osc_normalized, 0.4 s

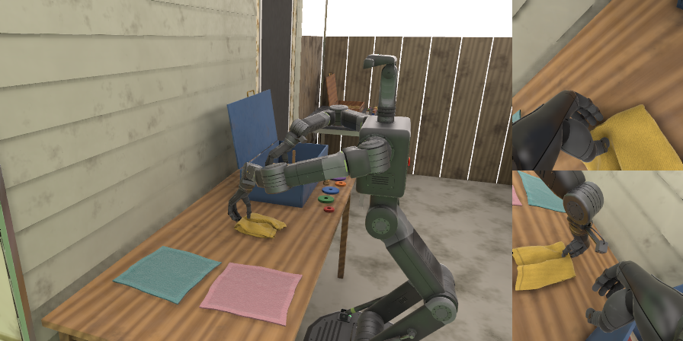R 449 -115 991, 0 0 -100, 85 53 0, 30, tips 15 24 124, 21 69 125, 4 69 125, -13 70 122, -28 72 109. L 547 58 828, -29 1 -96, -96 1 29, 30, tips 15 -24 124, 21 -69 125, 4 -69 125, -13 -70 121, -27 -72 110. Base. Camera -62 1545 1572, 33 -89 -31, -94 -35 1

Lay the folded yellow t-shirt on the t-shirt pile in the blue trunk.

[0.128, 0.172, -0.176, 0.003, -0.001, 0.018, 0.35, 0.000, 0.000, 0.000, 0.000, 0.000, 0.000, 0.000, 0.006, 0.000, 0.000, 0.006, 0.000, 0.000, 0.007, 0.000, 0.009, 0.047, 0.118, 0.000, -0.086, -0.118, 0.35, 0.000, 0.000, 0.000, 0.000, -0.006, 0.000, 0.000, -0.006, 0.000, 0.000, -0.006, 0.000, 0.000, -0.007, 0.000, 0.000, 0.000, 0.000]
